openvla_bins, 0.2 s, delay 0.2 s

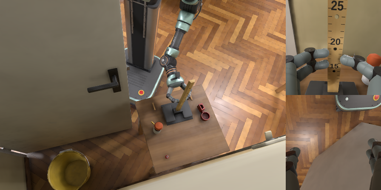R -401 -192 1246, -2 37 93, 92 38 -13, 126, tips 0 -75 146, 12 74 147, -12 74 147. L 193 32 1064, 25 89 -39, -97 22 -12, 18, tips 0 20 130, 12 -15 131, -12 -15 131. Base. Camera 1141, 2 -37 -93

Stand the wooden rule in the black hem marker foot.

128 128 128 128 128 128 255 128 128 128 128 128 128 128 128 128 128 130 131 128 128 128 8 128 128 128 128 128 128 128 128 128 128 128 128
